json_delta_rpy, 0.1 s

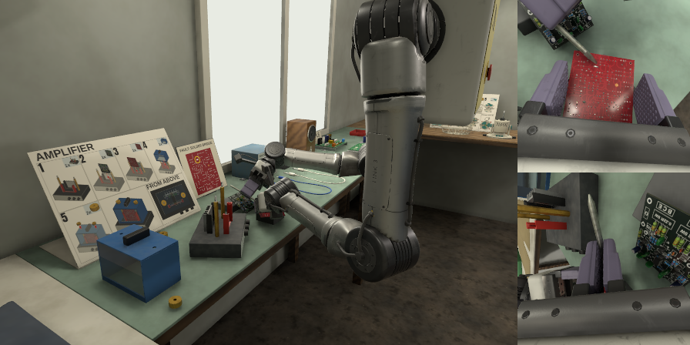R 501 3 822, 10 83 -56, 53 -52 -67, 5. L 409 6 797, 59 -62 -53, -72 -69 0, 75. Base. Camera -113 850 1209, 53 -79 -29, -83 -56 0

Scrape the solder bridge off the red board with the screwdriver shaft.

{"right": {"position": {"x": -1.4, "y": 1.3, "z": 0.0}, "grip": 0.00}, "left": {"grip": 0.69}}
